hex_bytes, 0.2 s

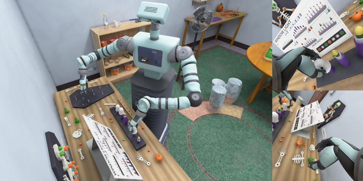R -380 707 849, 0 100 0, -5 0 -100, 45, tips 12 11 104, 20 68 105, 5 68 105. L -28 845 600, -1 100 0, 67 0 74, 35, tips 12 -16 104, 20 -64 105, 5 -63 105. Base. Camera 957, -1 65 76, 100 2 0

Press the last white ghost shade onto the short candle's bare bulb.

8008008008008008007168008008008008008008008008008018007A78008008008A17FF80C8008008008008007F1801800800800
